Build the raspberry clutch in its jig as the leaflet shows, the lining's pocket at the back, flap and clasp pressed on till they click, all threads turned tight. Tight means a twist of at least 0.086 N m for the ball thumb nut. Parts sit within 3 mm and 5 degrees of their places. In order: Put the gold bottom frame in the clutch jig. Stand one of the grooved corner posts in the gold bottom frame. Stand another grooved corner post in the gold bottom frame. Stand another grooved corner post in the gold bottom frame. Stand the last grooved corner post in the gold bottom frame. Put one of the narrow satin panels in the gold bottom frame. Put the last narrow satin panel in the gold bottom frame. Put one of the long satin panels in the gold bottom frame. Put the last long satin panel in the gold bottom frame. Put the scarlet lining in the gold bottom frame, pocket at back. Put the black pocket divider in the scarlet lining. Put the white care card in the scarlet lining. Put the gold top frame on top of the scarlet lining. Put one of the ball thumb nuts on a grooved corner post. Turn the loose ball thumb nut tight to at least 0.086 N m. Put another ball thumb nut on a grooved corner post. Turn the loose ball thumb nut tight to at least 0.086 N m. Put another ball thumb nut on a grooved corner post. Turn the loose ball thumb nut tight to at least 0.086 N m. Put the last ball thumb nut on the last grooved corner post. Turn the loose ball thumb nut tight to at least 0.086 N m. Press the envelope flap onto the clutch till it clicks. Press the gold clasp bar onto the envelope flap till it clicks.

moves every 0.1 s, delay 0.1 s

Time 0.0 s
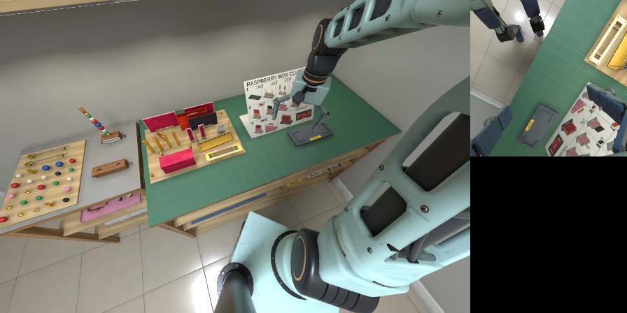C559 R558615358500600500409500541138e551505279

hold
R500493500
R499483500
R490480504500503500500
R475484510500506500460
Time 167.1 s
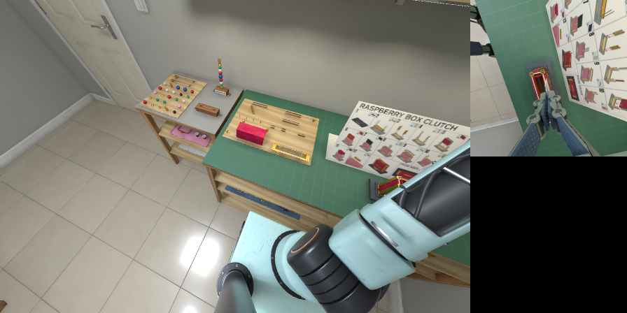C559 R684617316498600500539501592000e601531288

R522528480
R510526492
R503521498
R500511500
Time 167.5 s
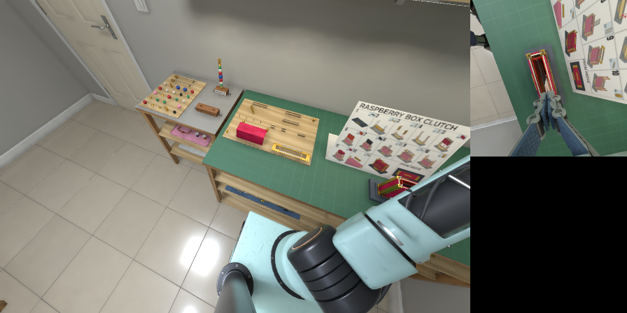C559 R692628309499600500540501592000e610539285

hold
hold
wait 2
R499501500
R499504500
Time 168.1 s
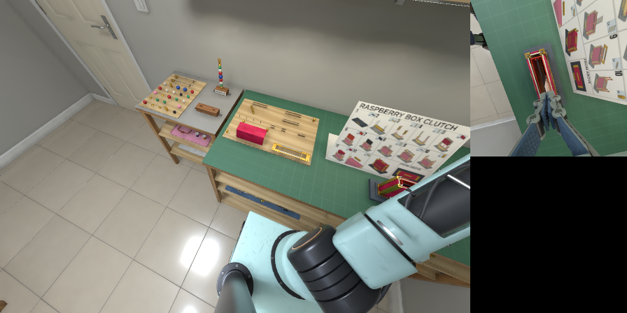C559 R692630309499600500540501592000e610539286

R500505500
R500506500
R500506500
R500506500
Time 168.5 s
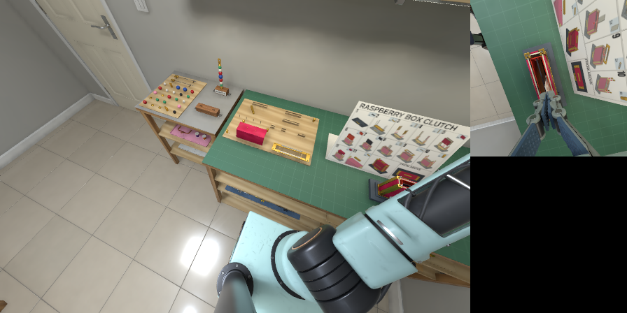C559 R692632309499600499540501592000e610540286

R500505501
R501505501
R500506501
R500506500
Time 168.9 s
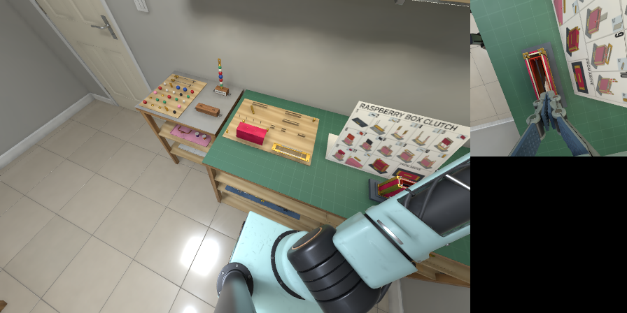C559 R692635309499600499540501592000e610541286

R500505500
R500505500
R500506500
hold
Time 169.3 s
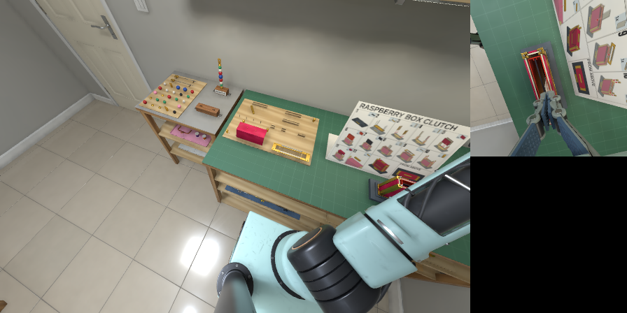C559 R692637309499600500540501592000e611542287

hold
hold
R500507500
R500514500
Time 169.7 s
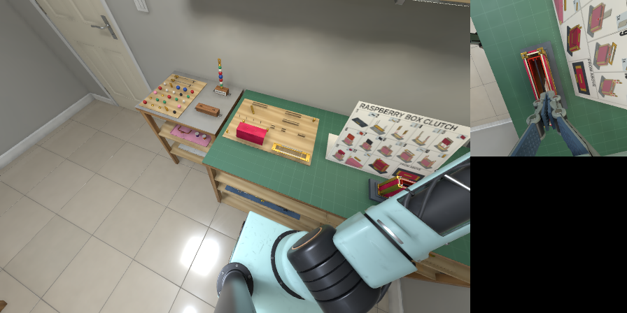C559 R692638309499600500540501592000e611542287

R500519500
R501519500
R501515500
R500509500
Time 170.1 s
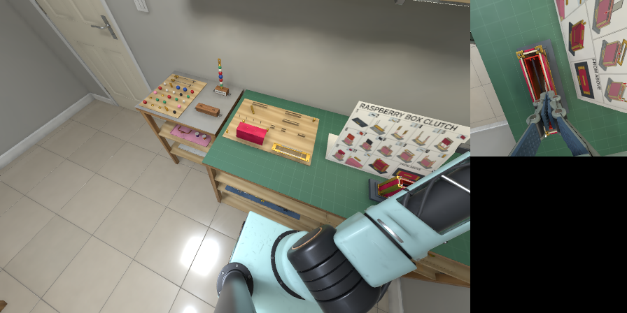C559 R692646309499600499540501592000e613545287

R500504500
hold
hold
hold
R500500500500500500510
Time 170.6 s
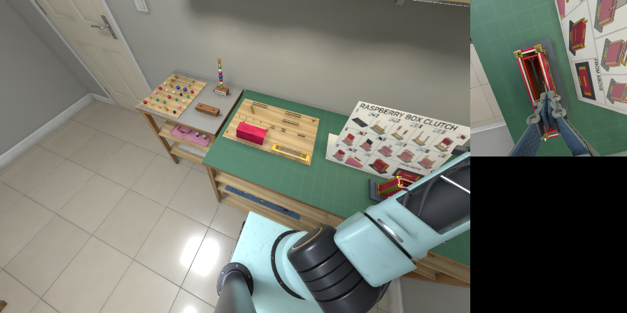C559 R692647309499600500540501592000e613546288

R500500500500500500506
hold
hold
R500494500
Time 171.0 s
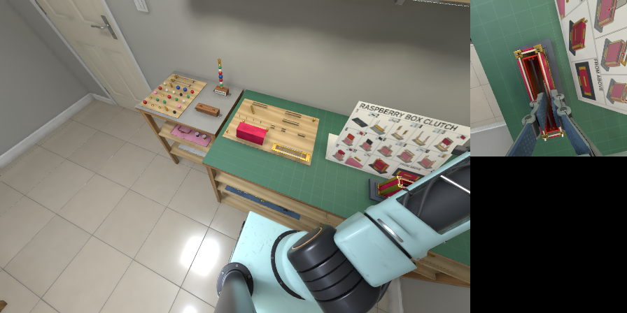C559 R692647309499600500540501592012e613546288

R499484500
R490474504
R476469511
R460476519500500500510
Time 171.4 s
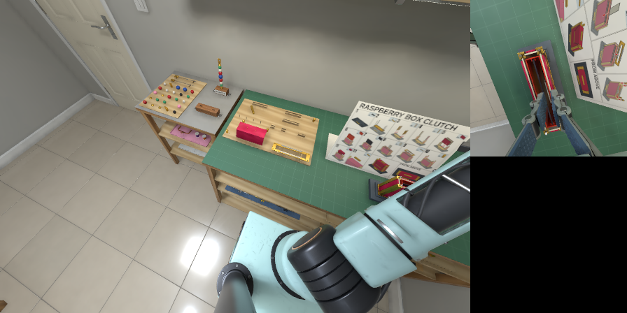C559 R690641310499600500540501592012e610542287

R448495524
R442509527
R440513528
R441513528
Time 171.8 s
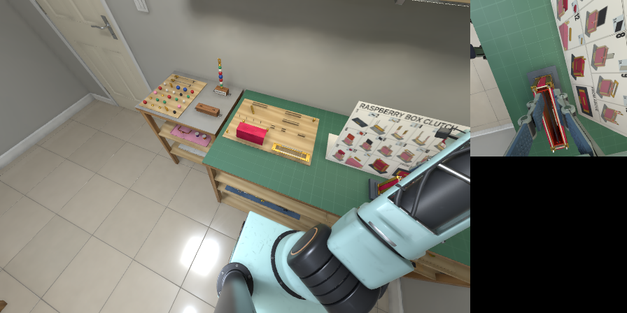C559 R666638321500600500540500592022e592526292

R443513527
R441513528
R441512528
R442512527500499500500
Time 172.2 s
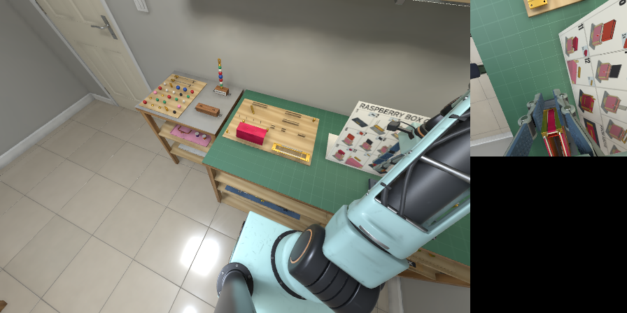C559 R641644333500600500540500592022e579521296

R442513527
R442512527
R441513528
R443513527
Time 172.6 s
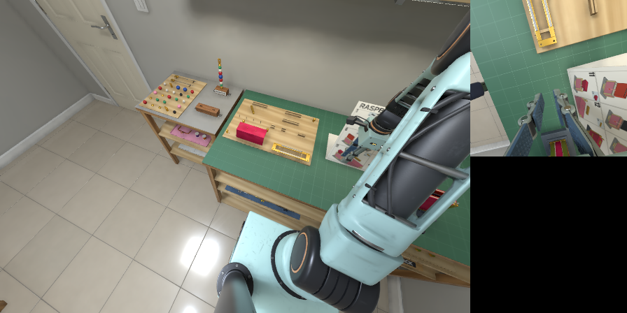C559 R616649345501600500539500592022e567519300

R441513528
R440513528
R441513528
R448516524
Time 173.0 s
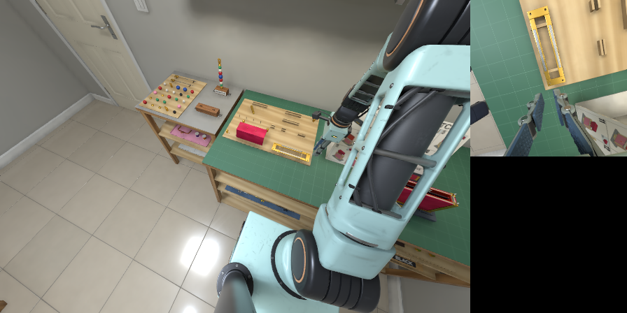C559 R593654355501600500539500592022e558520305

R460522519500500500500
R474526513
R489526506
R498518501
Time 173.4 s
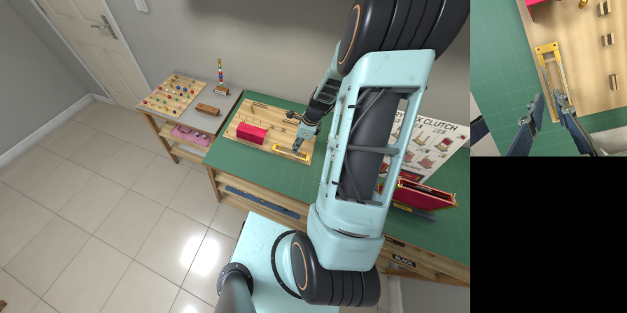C559 R575663364501600499539501592022e549526312

R501508499
hold
hold
hold
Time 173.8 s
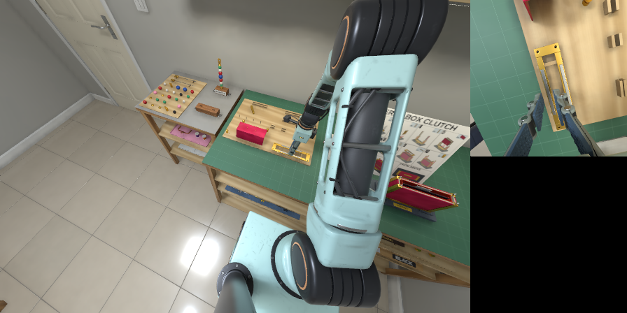C559 R574668364501600499539500592022e550529315

R501506500
R501513500
R501517500
R500515501
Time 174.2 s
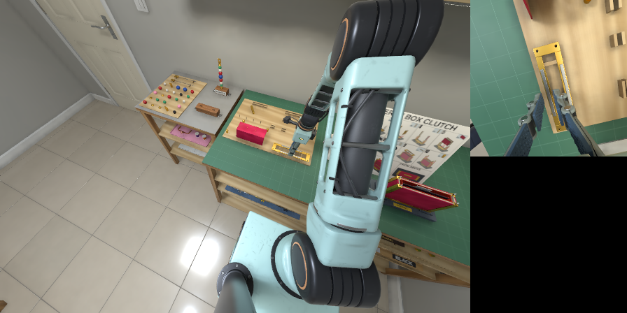C559 R575671364501600500539500592022e551530316

R500510500
R500505500
hold
R500501500
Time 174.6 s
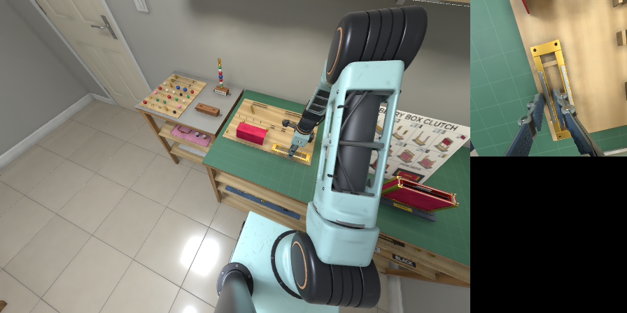C559 R575675364501600500539500592022e551533319

R500501500500500500478
hold
hold
hold
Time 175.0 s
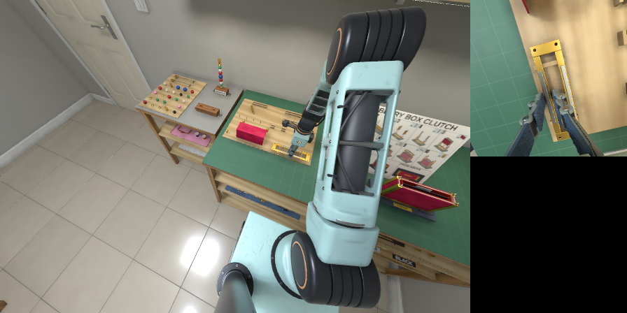C559 R575676364500600500539500592013e551533319

hold
hold
hold
hold
R500489499
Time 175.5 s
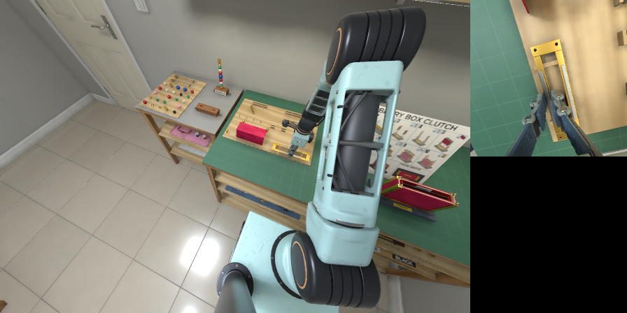C559 R575676364501600500539500592012e551533319

R500475499
R500458500
R502445499
R512441494
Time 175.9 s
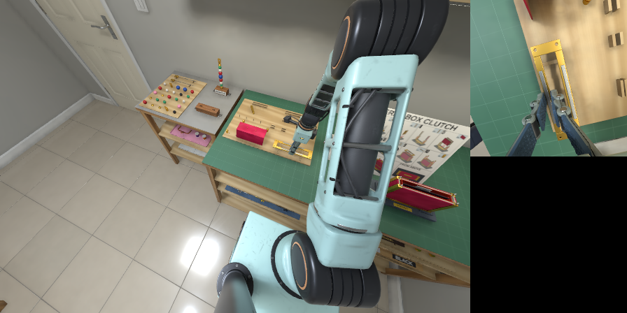C559 R575666364501600500539500592012e550527313

R524447487
R540464480
R552480474
R558491471
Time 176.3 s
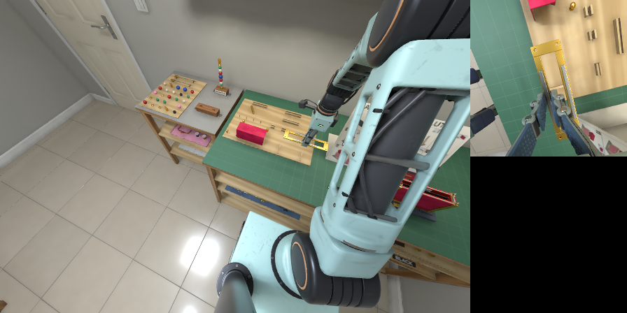C559 R585644359501600500539500592012e552516300

R559494470
R558495471
R559495471
R559495470
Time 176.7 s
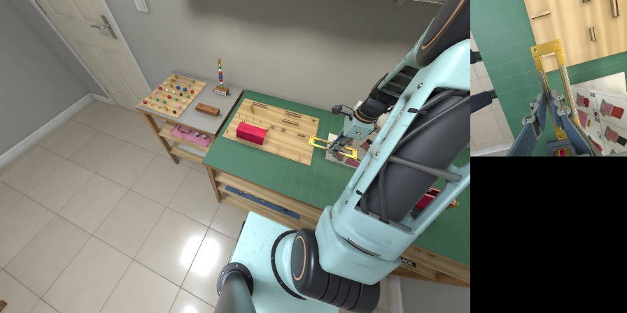C559 R610641346500600500539500592012e562515296

R559494470
R558494471500501499500
R558495471
R558495471
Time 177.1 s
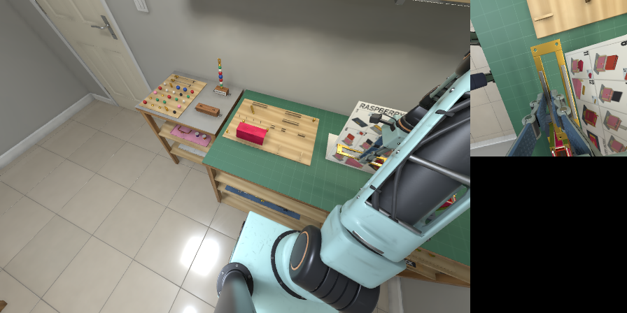C559 R639638331500600499540501592012e578519294

R559494471
R558495471
R557495471
R557495471
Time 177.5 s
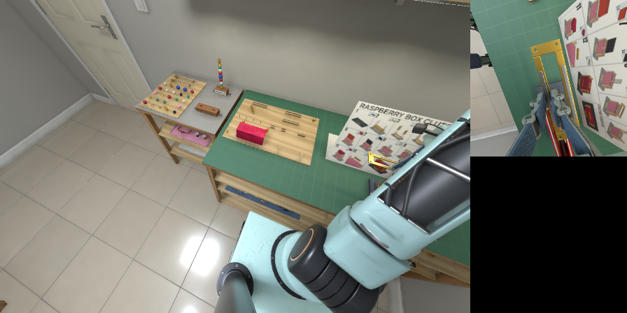C559 R661636320500600499540501592012e589524292

R556496472
R547506476
R533517484
R517521492500500498500
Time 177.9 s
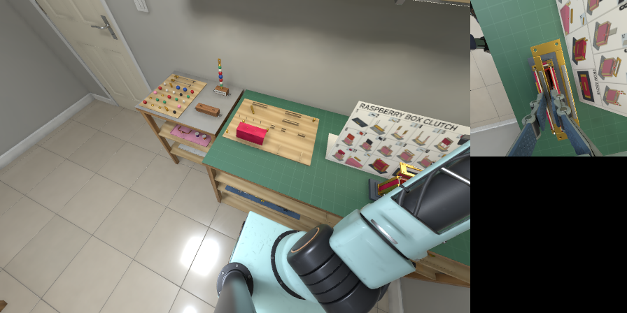C559 R684636308499600499540501592012e604535288

R505520498
R499512501
hold
hold
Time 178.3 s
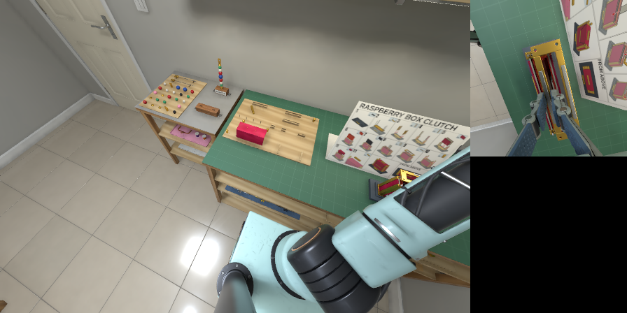C559 R689644306501600499540500592012e609540288

hold
hold
R500500497
R499500495500499500500
R499500494
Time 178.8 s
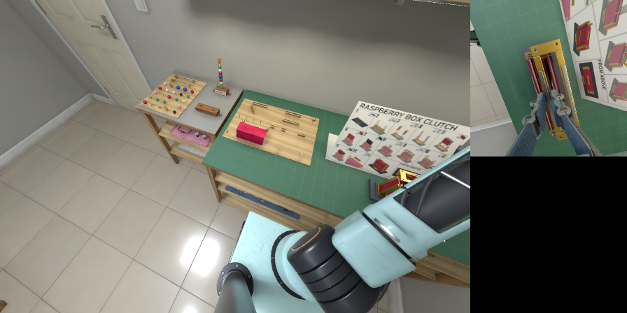C559 R689644306501600499540500592012e609540288

R499500495
R499501495
R499501494
R499500494500499500500
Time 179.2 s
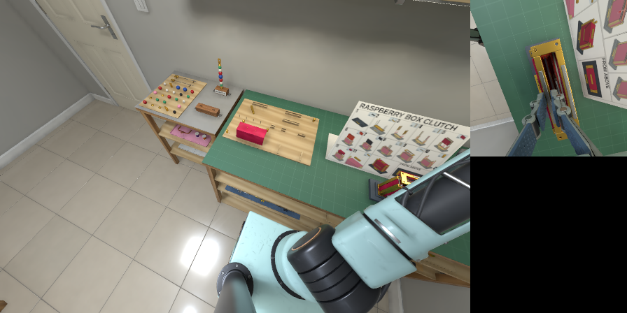C559 R688644303501600499539500592012e608539287

R500500496
R500502498500501500500
R500504500
R500505500
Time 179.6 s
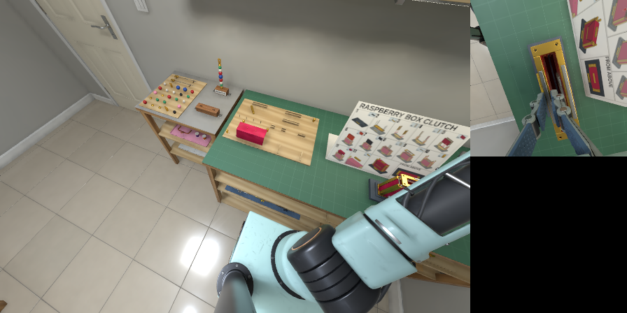C559 R688645302501600499539500592012e609538286

R500505500
R500505500
R500505500
R500506500
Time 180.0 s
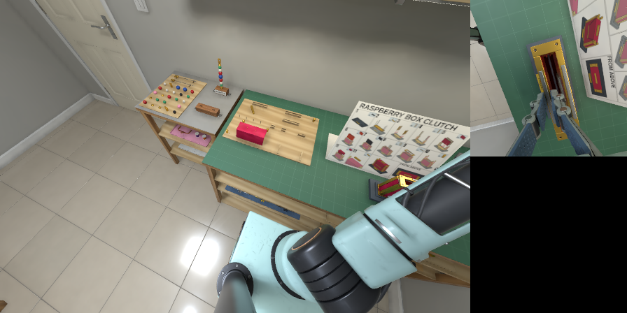C559 R688647302501600499539500592012e609540287

R500505500
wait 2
R500502501
R500501501500499500500
R499501501
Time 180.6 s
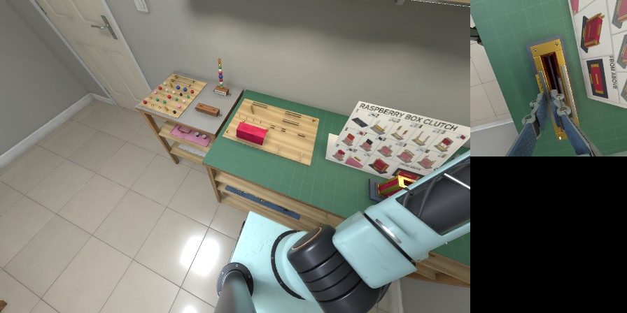C559 R689648302501600499539500592012e610540287

R498502501
R498502500
R499502498
R500502498
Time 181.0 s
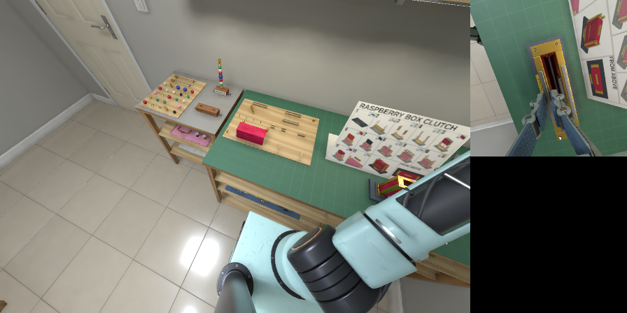C559 R688648302501600500539500592012e610540287

R501502498
R502502500499501500500
R502502501500503500500
R501502502
